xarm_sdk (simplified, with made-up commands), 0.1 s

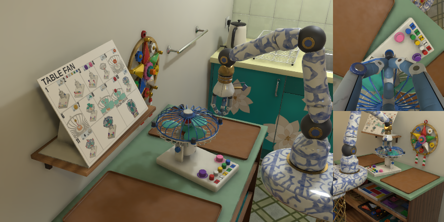R 441 -36 252, 1 0 -100, -5 100 0, 0, tips 0 -8 146, 7 4 146, -6 4 146. Base. Camera 95 1341 1007, 35 -81 -47, -91 -41 2
arm.set_servo_cartesian([441.4, -35.6, 252.4, -179.9, 0.3, -177.1])
arm.set_gripper_position(0)
arm.move_thumb(0.0, -8.0, 146.0)
arm.move_index(7.0, 3.9, 146.0)
arm.move_middle(-6.4, 3.9, 146.1)
base.move(0.0, 0.0, 0.0)

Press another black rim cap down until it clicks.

arm.set_servo_cartesian([440.4, -35.5, 248.6, -180.0, 0.0, -177.1])
arm.move_thumb(0.0, -4.6, 144.4)
arm.move_index(3.5, 1.7, 144.5)
arm.move_middle(-3.2, 2.6, 144.5)
